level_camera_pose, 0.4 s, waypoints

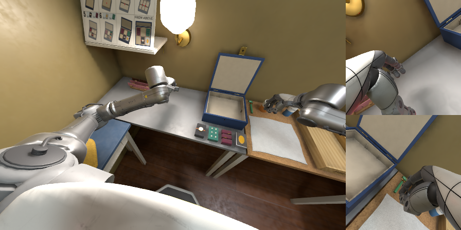R 506 462 390, 1 100 1, 15 -1 99, 0, tips 21 63 125, 25 79 135, 7 62 135, -12 52 128. L -15 460 523, 2 100 9, -31 9 -95, 80, tips 11 -3 134, 25 -100 135, 6 -100 135, -15 -97 133. Base. Camera 604, 0 78 63, 100 0 0
R626616347501600501515499599000t500500500i500500500m500500500r500500500 L496615381502600509469509405080t500500500i500500500m500500500r500500500 B500500500

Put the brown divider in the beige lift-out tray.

R629615346500600500520500598000 L491615381503599510470510405080t500499500
